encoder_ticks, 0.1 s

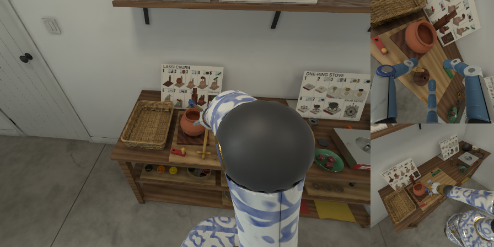R joints -59 16 -47 124 7 0 73, 581 107 300, 72 1 -70, 33 -88 33, 56, tips 0 -41 147, 30 17 147, -29 16 147. Torso joints 579. Base. Camera 20 159 825, 70 7 -71, 9 -100 0
1374,2235,1508,3459,2125,2048,2879,56,0,-41,147,30,17,147,-29,16,147,579,0,0,2048

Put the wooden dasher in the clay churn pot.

1193,2246,1331,3488,2136,2078,2899,49,0,-33,146,24,14,145,-23,13,145,579,0,0,2048
